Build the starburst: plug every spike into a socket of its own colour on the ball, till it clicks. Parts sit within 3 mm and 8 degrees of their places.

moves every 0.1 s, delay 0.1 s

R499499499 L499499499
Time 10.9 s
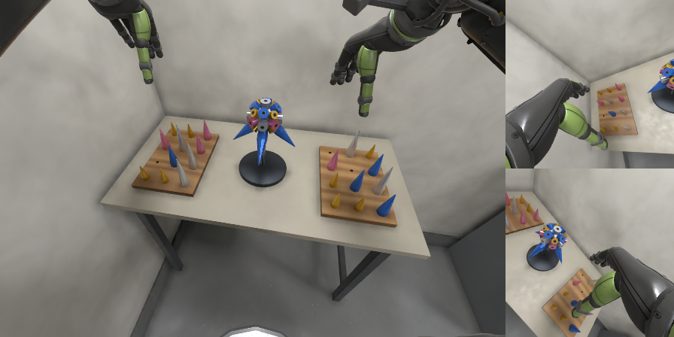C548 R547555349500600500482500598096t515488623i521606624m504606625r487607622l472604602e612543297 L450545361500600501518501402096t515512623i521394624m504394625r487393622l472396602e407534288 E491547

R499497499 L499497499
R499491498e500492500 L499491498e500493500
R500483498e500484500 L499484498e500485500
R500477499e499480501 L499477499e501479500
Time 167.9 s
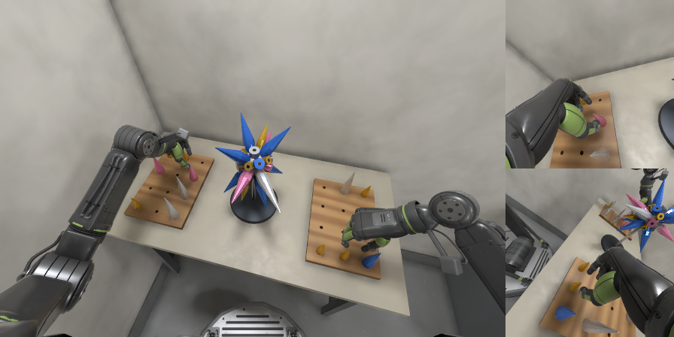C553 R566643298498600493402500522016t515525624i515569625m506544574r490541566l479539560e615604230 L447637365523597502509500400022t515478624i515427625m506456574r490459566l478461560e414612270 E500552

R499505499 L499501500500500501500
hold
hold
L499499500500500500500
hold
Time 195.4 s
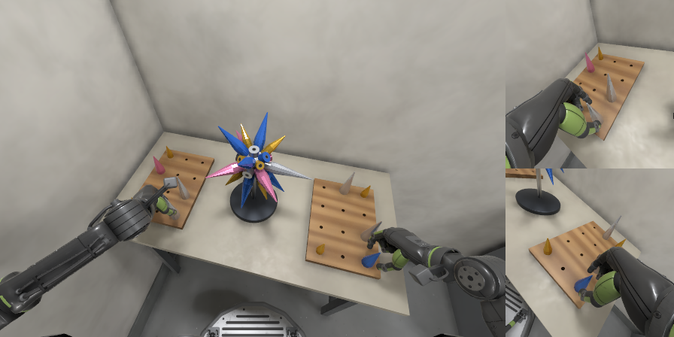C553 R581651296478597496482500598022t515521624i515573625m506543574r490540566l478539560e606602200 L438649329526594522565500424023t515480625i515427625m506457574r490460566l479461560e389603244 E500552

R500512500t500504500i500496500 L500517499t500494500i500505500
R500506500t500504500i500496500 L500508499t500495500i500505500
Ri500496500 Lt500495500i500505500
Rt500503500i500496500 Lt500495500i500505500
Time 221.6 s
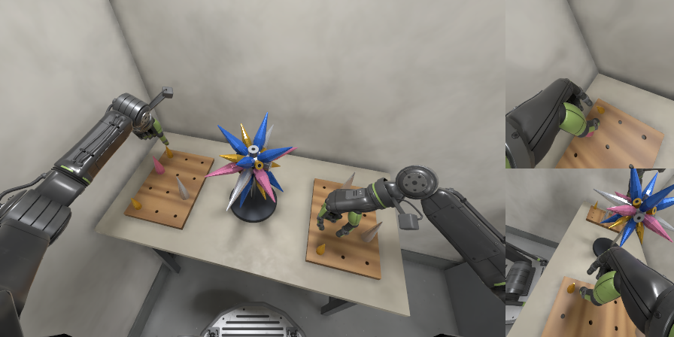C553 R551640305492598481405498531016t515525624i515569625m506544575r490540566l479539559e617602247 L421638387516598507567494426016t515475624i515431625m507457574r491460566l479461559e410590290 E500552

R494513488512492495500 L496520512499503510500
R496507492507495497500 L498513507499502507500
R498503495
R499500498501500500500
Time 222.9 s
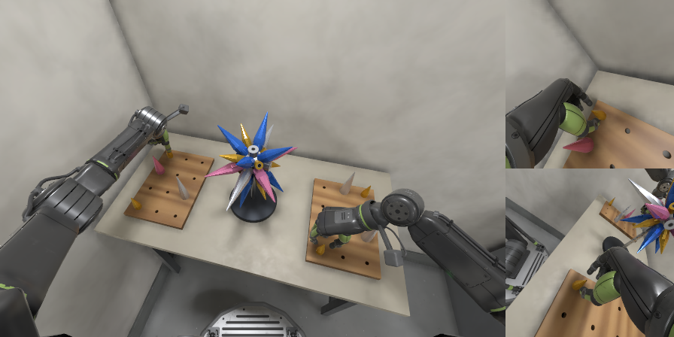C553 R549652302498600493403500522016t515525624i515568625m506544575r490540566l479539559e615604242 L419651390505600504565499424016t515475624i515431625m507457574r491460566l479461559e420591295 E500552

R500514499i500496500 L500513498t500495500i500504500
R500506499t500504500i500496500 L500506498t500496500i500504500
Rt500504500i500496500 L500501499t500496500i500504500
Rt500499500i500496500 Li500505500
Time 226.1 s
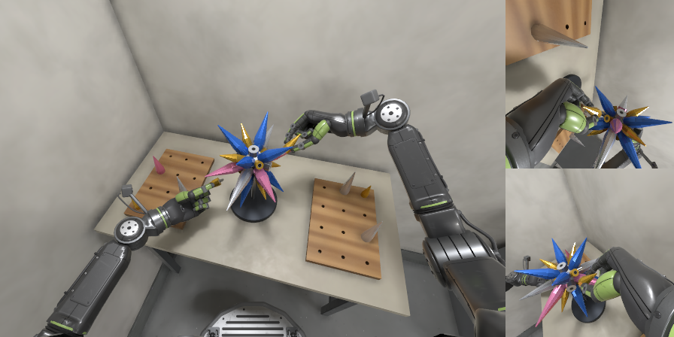C553 R525602351426557464455498589005t515533624i515562625m507545563r490543556l478542551e592604281 L474631336582455535486424436005t515467624i516439625m507455563r490457556l478458551e422625227 E500552

R492495505497504503500 L520502501501497486500
R492499501498502502500 L515497502500498492500e517504503
L508496502e504501504
R498500499500501500500 L502498500500500499500
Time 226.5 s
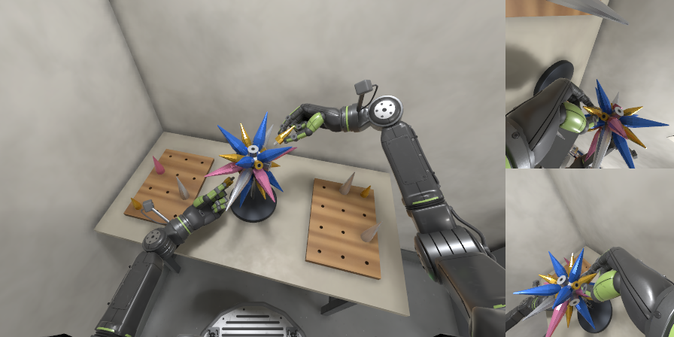C553 R521601354422551465460500592005t515533624i515562625m507545563r490543556l478542551e590605282 L482632337570440538474429435005t515467624i516439625m507455563r490457556l478458551e432628227 E500552

hold
L499499499
hold
hold
hold
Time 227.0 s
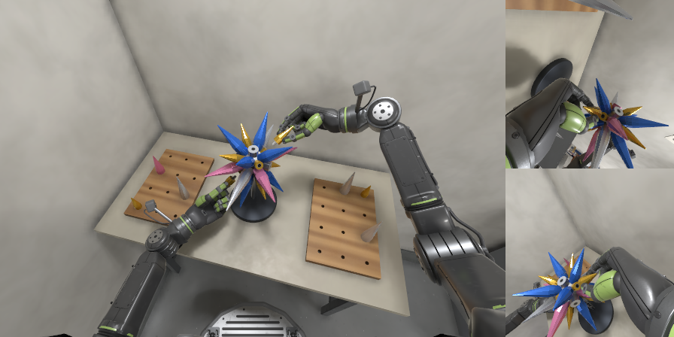C553 R521601354421552466460500592005t515533624i515562625m507545563r490543556l478542551e590605282 L482632337570440538474429435005t515467624i516439625m507455563r490457556l478458551e432628227 E500552

L499500500
hold
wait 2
R496503495502503501500 L503494500500501501500
R493506492504506502500 L506490501501501502500
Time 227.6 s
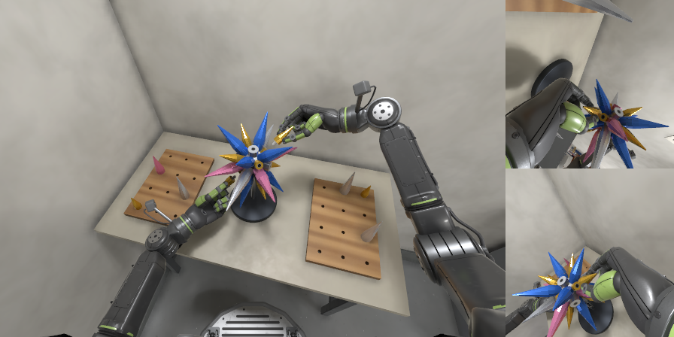C553 R521601354421552466460500592005t515533624i515562625m507545563r490543556l478542551e590605282 L481632337570440538474429435005t515467624i516439625m507455563r490457556l478458551e432628228 E500552

R493506492 L506491501
R494503495 L505494501500501500500
R494503497 L505496502
R494503498 L505496502
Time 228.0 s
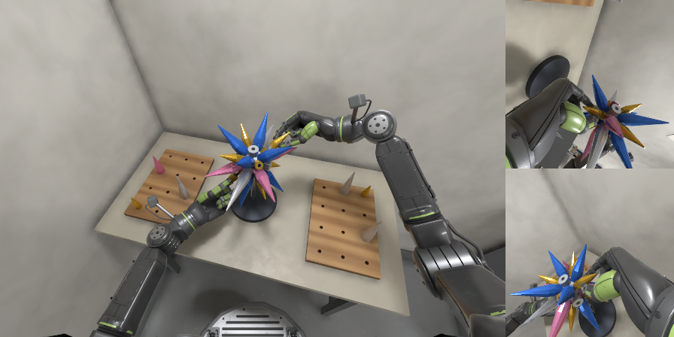C553 R519603352419551472465496594005t515533624i515562625m507545563r490543556l478542551e590609277 L484629338572441536474429435005t515467624i516439625m507455563r490457556l478458551e431628229 E500552

R495503497 L505495501
R495503497 L504495500
L502496500
hold
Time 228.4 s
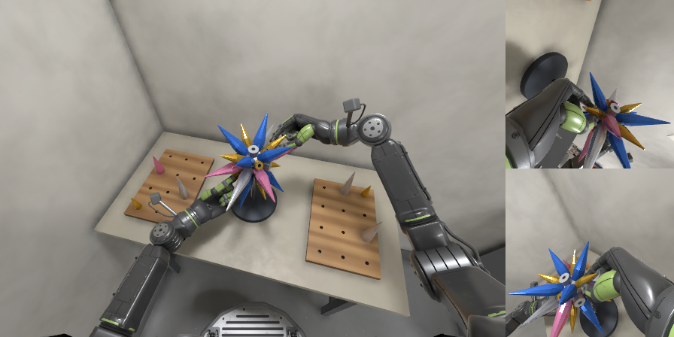C553 R516605351419551472465496594005t515533624i515562625m507545563r490543556l478542551e589610276 L486627339572441536474429435005t515467624i516439625m507455563r490457556l478458551e431628230 E500552

L500499499
hold
R499499498t501515496i503485495 Lt501485495i502514495l500500501
R497500497t502524491i504476490m500500501r500500501 L502497500t503476491i504523490r500500501
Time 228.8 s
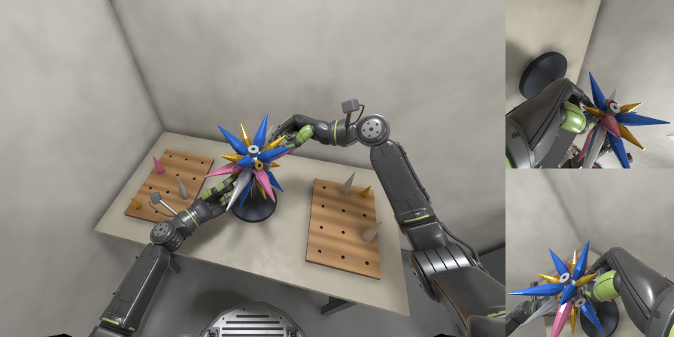C553 R516605351419551472465496594005t515533624i515561625m507545563r490543556l478542551e589610276 L486627339572441536474429435005t515467624i515439625m507455563r490457556l478458551e431628230 E500552

R495502497t503528488i506472487 L504496501t503471488i505528487
R492504496t503529488i503470486m499500500 L507494501r500499500l501500500
R490506495500500500500t507529488m500500499 L509492502
R489510494t510529488i504472487r500500499 L511489503
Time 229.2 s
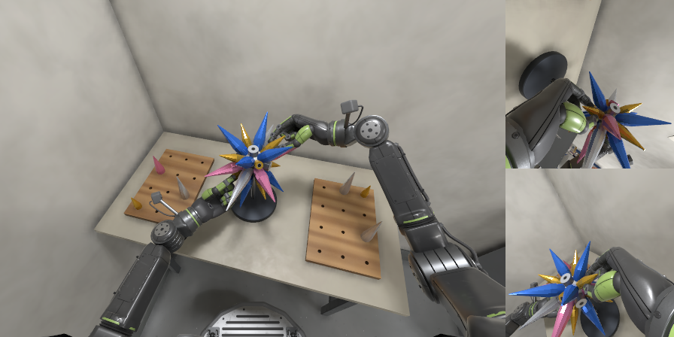C553 R516605351418551473466495594004t510534624i516560625m506545563r490543557l478542551e589610276 L487627340572441537475428435004t516467624i517440625m507455563r490457556l478458551e431628231 E500552

R487512493t508529488 L513488504m500500499
R486512493 L513488505
hold
R491507496 L508492502
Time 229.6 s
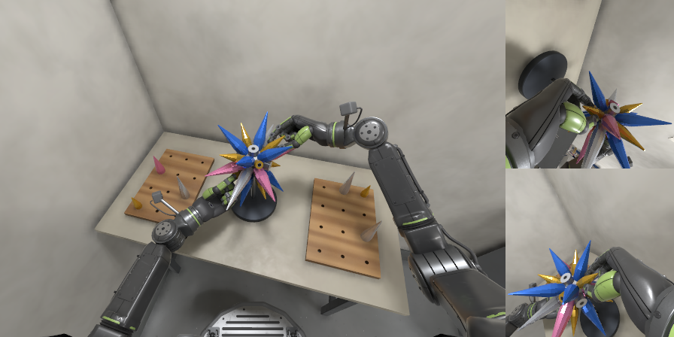C553 R515606351418551474467495594003t510534623i517561625m507545563r490543556l478542551e589611276 L487627340572442538475428435004t516467624i517440625m507455562r490457556l478458551e431628232 E500552

R496504498 L504495501
R496504498 L503496501
R496503497
hold
hold
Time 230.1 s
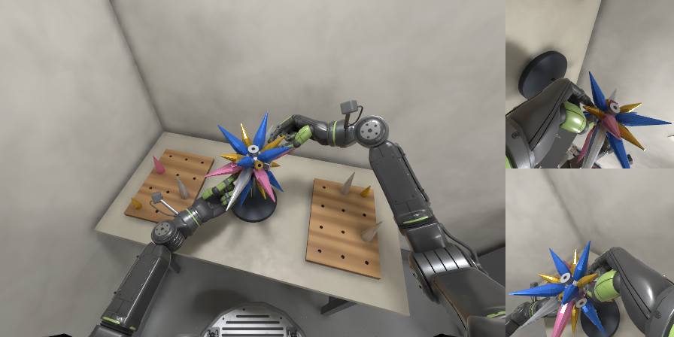C553 R516605351418551473466496594004t511534624i518560625m507545563r490543556l478542551e589610276 L487627340572441537474428435004t515467624i517440625m507455562r490457556l478458551e431628231 E500552

R498502498 L501497499
R501500499 L498499498
R502499500 L497500498
R503498500 L496501498
R503497500
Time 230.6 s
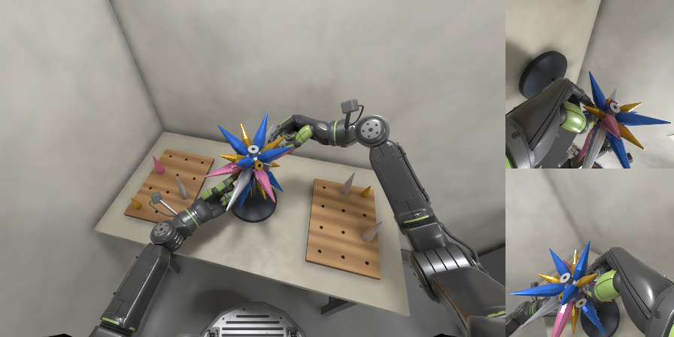C553 R516605351419551472465497594003t511534624i518560625m507545563r490543556l478542551e589610276 L487627339572441536474429435004t515466624i517439625m507455562r490457556l478458551e431628230 E500552

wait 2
R504497501t503515495i501485494 L495503497t501486495i501515494
R505496501t501500500i500499500 L493504497t500501500i500501500
R508494502t500498500i500502500 L489507495t500502500i500498500
R510492503t500496500i500504500 L486510493t500505500i501495500
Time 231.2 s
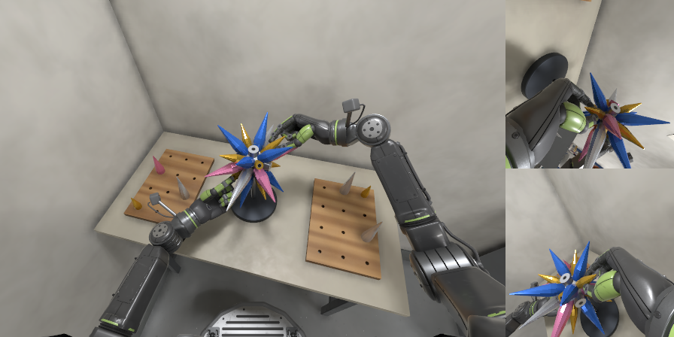C553 R517605351419551472466496594005t511533624i517561625m507545563r490543556l478542551e589610276 L485628338572441536474429435004t515466624i516439625m507455562r490457556l478458551e431628230 E500552

R513490504t500495500i500505500 L477515490500500503500
R518488504t501495500i499503500m500499503r500499502l500499501 L467517489500500506500t500505500i499498500m500501505r500500503l500500502
R526489500501501498500t503497500m500499507r500497503l501497503 L468506494501501515500i499499500m500502507r500502506l501502505
R534491494502502497500i498500500m500498507r500499505l500499504 L475491501502503523500i499500500m499501509r500501503l500501503
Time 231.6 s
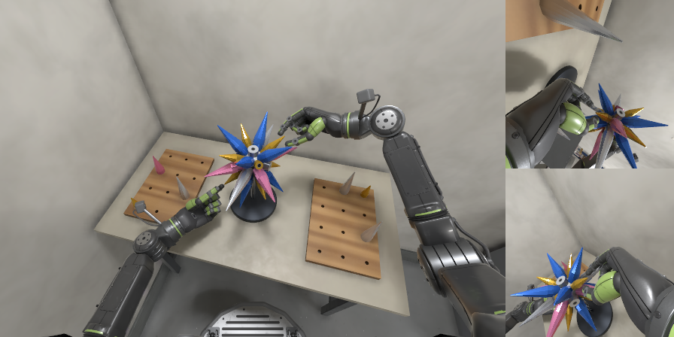C553 R524601353419552473466496594011t511528624i517566625m507544564r490542557l478541551e592607277 L474635335576446536479427435011t515471624i516435625m507456565r490457558l478458552e427627226 E500552

R540496487502504496500t503499501m500499507r500499503l500499503 L480482505502503527500t500501501r500502505l501502505
R541500483502504495500t502493501i499507500m500500502r500500502l500501504 L483481506501503528500t500507501i499493501m500499504r500502504
R541503481502504495500m499500502r500500502l501499504 L484480506501503528500i499493500m500500502
R540504480502504494500i500506500m499500502r500500502l501499504 L485481506501503528500t500506500m500500502r500500502l500500502
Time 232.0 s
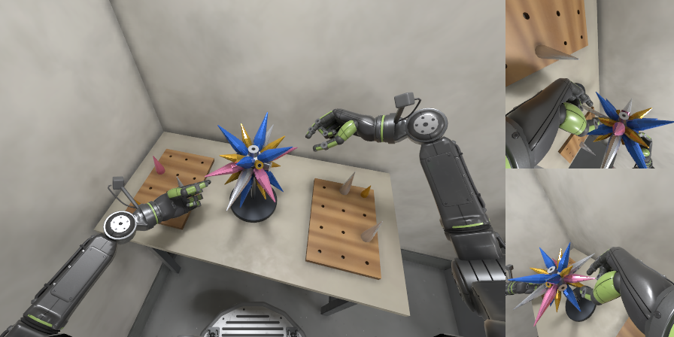C553 R544600347422559480472495596019t515523625i515571625m507543571r490541561l478540557e605605267 L465628337594487531511426434019t515477625i515429626m506457573r490460564l479461558e397611233 E500552

R539507478502505493500r500500502 L485482507502503528500r500500502
R538509478501505493500m500501502r500500502e518496467 L485485507502503528500i500499500r500500501
R536512477501504492500r500500502 L485488507501503528500
R534515476501504490500r500500502 L485491507501503528500
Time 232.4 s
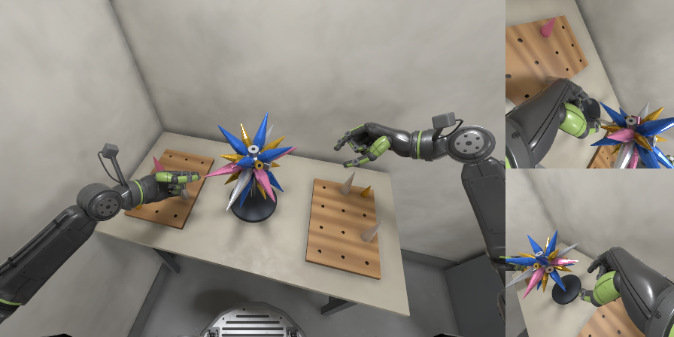C553 R559604339427567487478495597022t515521625i515573625m506543574r490541564l479539559e613603256 L459623339594522527535436432022t515479624i515427625m506457574r490460566l479460559e389603240 E500552

R532518476501505489500 L485495506502503528500
R530520475501505489500r500499501 L486500506502503528500
R527522474501504488500 L488504506501503527500
R524525473500504486500 L488506506501503527500
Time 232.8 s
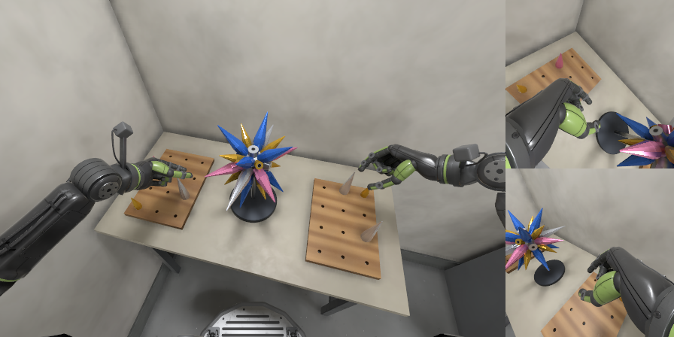C553 R575614328440580494485496599023t515521625i515573625m506544574r490540566l479539559e620599236 L452624343574563523557459429023t515480624i515427625m506457574r490460566l479460559e387598251 E500552

R520526474500504485500 L488507506502503528500
R517527475500503485500 L489508505502503528500
R513525477499502487500e495501475 L489508505501502526500
R510520481499502489500 L490507505501502524500
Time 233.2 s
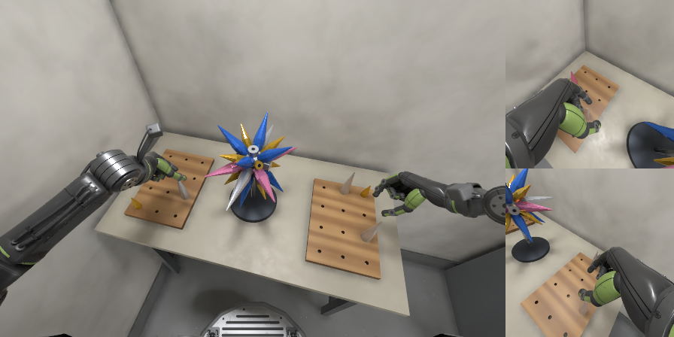C553 R583627318458591496489499599023t515521625i515573625m506544574r490540566l479539559e619598222 L445629345543587522566486426023t515480624i515427625m506457574r490460566l479460559e390599260 E500552

R506515487499502492500 L493505504501502518500
R504509491500501495500 L496503502501501511500
R502504495 L497502500501501506500
R500500498500500499500
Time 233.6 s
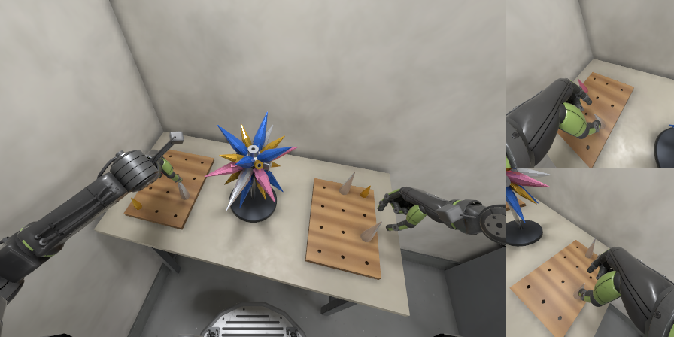C553 R586631314466594497491500600023t515521625i515573625m506544574r490540566l479539559e618598217 L442631347526594522566500425023t515480624i515427625m506457574r490460566l479460559e393599263 E500552

hold
L500499499
hold
hold
R499508500 L500508500
